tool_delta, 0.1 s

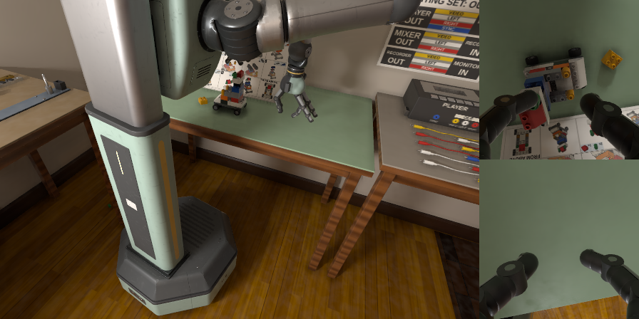R 217 484 911, 0 100 0, 85 0 -53, 36, tips 0 -28 145, 23 102 129, 0 26 147, -23 103 129. L -46 322 999, 1 100 0, -81 1 58, 36, tips 0 28 145, 23 -102 129, 0 -26 147, -23 -102 129. Base. Camera 1299, 4 63 78, 100 -7 0

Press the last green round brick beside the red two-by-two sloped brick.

R500500500500500500501t500500500i500500500m500500500r500499500 L500500500500500500501t500500500i500500500m500500500r500500500 B500500500
